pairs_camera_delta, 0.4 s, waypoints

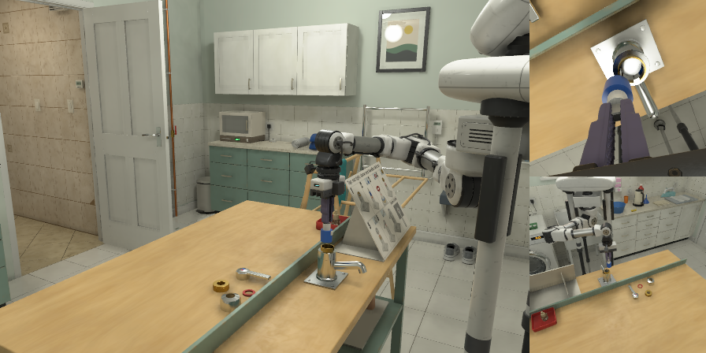R 182 121 1248, 0 98 20, 68 -15 72, 8. Base. Camera 1407, 0 -98 -21

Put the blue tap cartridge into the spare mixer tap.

position x=+6 y=+9 z=+25 rotation rx=+0.5 ry=-13.1 rz=-2.6 grip=-8 | base forward=+0 left=+0 turn_left=+0.0
